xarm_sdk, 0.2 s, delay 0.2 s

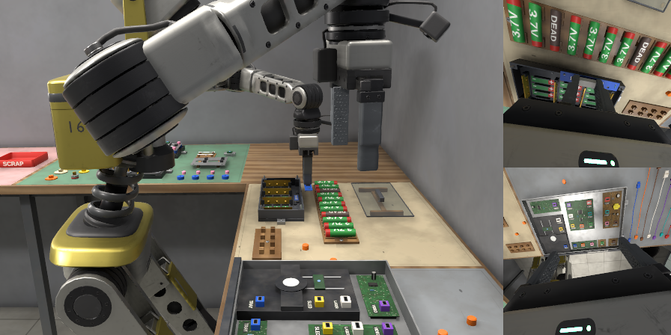R 330 -399 315, 0 0 -100, 0 -100 0, 110. L 392 230 81, 0 0 -100, -12 -99 0, 29. Base. Camera 177 -937 449, 6 96 -27, 100 -7 -3
right.set_servo_cartesian([329.8, -399.1, 315.1, -179.9, 0.0, 0.0])
right.set_gripper_position(850)
left.set_servo_cartesian([392.3, 230.3, 81.4, -180.0, -0.1, -6.9])
left.set_gripper_position(222)
base.move(0.0, 0.0, 0.0)

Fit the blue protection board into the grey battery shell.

right.set_servo_cartesian([329.7, -399.1, 315.2, -180.0, 0.0, 0.0])
left.set_servo_cartesian([369.8, 270.9, 56.5, -180.0, 0.3, -7.3])
left.set_gripper_position(0)
base.move(-0.2, 0.0, 0.0)
